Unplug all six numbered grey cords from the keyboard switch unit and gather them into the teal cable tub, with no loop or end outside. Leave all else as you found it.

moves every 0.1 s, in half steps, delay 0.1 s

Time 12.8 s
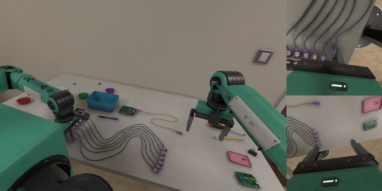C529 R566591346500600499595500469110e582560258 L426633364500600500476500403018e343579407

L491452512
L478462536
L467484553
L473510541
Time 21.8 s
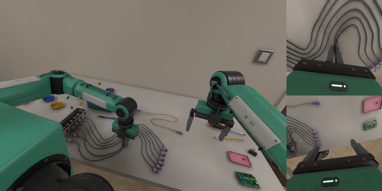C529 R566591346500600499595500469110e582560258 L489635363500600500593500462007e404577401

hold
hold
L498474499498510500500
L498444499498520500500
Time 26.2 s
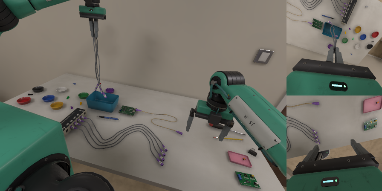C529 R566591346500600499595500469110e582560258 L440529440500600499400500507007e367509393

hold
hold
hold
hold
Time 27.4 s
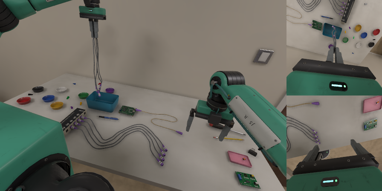C529 R566591346500600499595500469110e582560258 L440529440500600500401500510007e367509393

hold
hold
hold
hold
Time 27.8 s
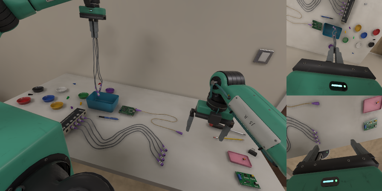C529 R566591346500600499595500469110e582560258 L440529440500600500401500510007e367509393

hold
hold
hold
hold
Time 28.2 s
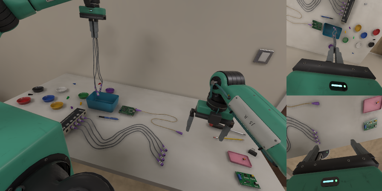C529 R566591346500600499595500469110e582560258 L440529440500600500401500510007e367509393

hold
hold
hold
hold
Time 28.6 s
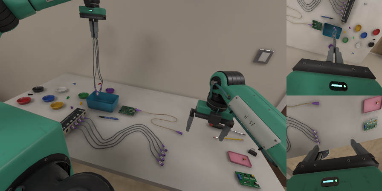C529 R566591346500600499595500469110e582560258 L440529440500600500401500510007e367509393

hold
hold
hold
hold
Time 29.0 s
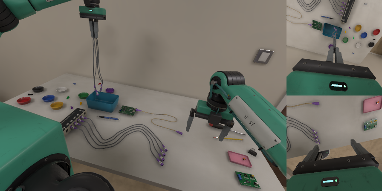C529 R566591346500600499595500469110e582560258 L440529440500600500401500510007e367509393

hold
hold
hold
hold
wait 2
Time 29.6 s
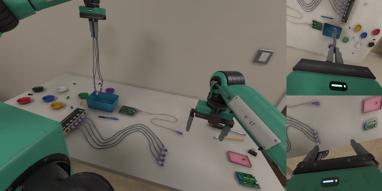C529 R566591346500600499595500469110e582560258 L440529440500600500401500510007e367509393

hold
hold
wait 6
L494546499505500497500e469514509
L488586501514500491500e430528518
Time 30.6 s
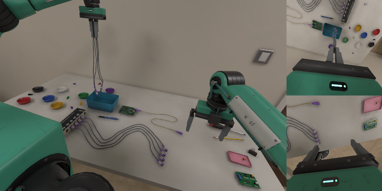C529 R566591346500600499595500469110e582560258 L440529440500600500401500510007e367509393

L475574508528502479500e396530512
L465534510544504467500e374524498
L461510509551508462500e364528489
L462506505549510464500e373538484
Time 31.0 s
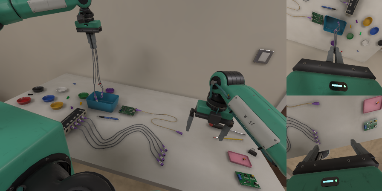C529 R566591346500600499595500469110e582560258 L436543442514597520401511513007e346514394

L475522498540512468500e396544485
L490540482525512474500
L519554450493508487500
L547564419463504500500
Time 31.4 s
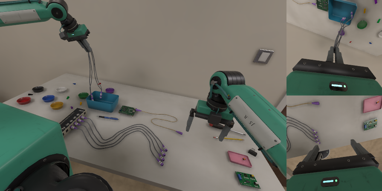C529 R566591346500600499595500469110e582560258 L431549440538582544408528526007e323523390

L565566407448502506500e563506531
L569566408442500507500e573510532
L573562415440496508500e584518536
L578560422440490506500e593530538
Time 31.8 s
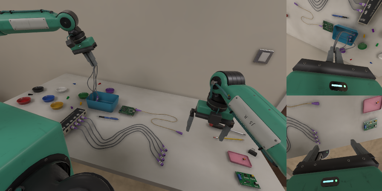C529 R566591346500600499595500469110e582560258 L444563422536592514407534517007e333525396

L580556430439484504500e588534533
L578554437441476503500
L563550453449468500500
L540546478455460494500
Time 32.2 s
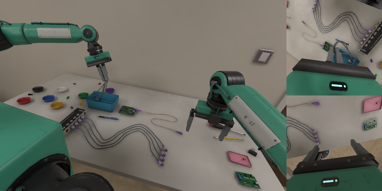C529 R566591346500600499595500469110e582560258 L461575408533591477406532490007e351532403

L507538529465450492500e479538509
L479528577478444493500
L465518607486440493500
L461518616490440494500e454518496
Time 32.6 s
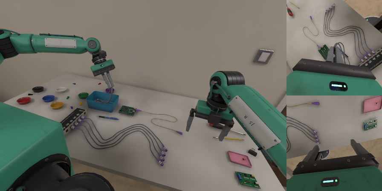C529 R566591346500600499595500469110e582560258 L465584412547582468418528451007e349540405

L463518607495440495500e459504493
L466520594497438497500e467494491
L474526572494438501500e479484490
L479532552491440506500e496476493
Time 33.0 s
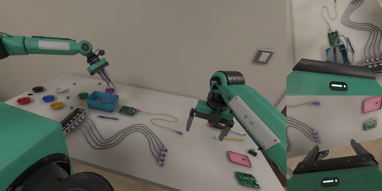C529 R566591346500600499595500469110e582560257 L458589435560579488450527418007e339541404

L482538535487438507500e503472493
L480542521483440508500e508468492
L470544505487438507500e507452486
L460540489494438510500e506440480
